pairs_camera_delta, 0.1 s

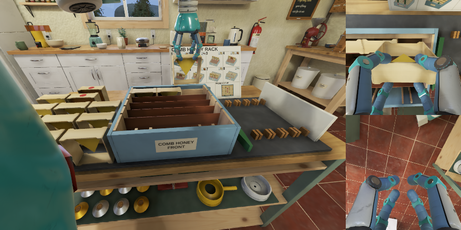R 468 248 -103, 3 83 56, 40 -53 75, 22, tips 0 -18 123, 18 0 123, 0 18 123, -18 0 123. L 51 -227 489, 4 76 64, 64 -52 57, 54, tips 0 33 123, 34 0 123, 0 -34 123, -35 0 123. Base. Head 46 34. Camera 359, 0 -83 -56

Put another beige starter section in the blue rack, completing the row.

R: position x=+0 y=+0 z=+0 rotation rx=+0.0 ry=+0.0 rz=+0.0 grip=-1 thumb thumb_x=+0 thumb_y=-1 thumb_z=+0 index index_x=+1 index_y=+0 index_z=+0 middle middle_x=+0 middle_y=+0 middle_z=+0 ring ring_x=+0 ring_y=+0 ring_z=+0 | L: position x=+34 y=+3 z=+4 rotation rx=+1.0 ry=+0.2 rz=-0.3 grip=-15 thumb thumb_x=+0 thumb_y=-3 thumb_z=-1 index index_x=-4 index_y=+0 index_z=-1 middle middle_x=+0 middle_y=+4 middle_z=-1 ring ring_x=+3 ring_y=+0 ring_z=-1 | base forward=+0 left=+0 turn_left=+0.0 | head pan=-0.1 tilt=+0.0
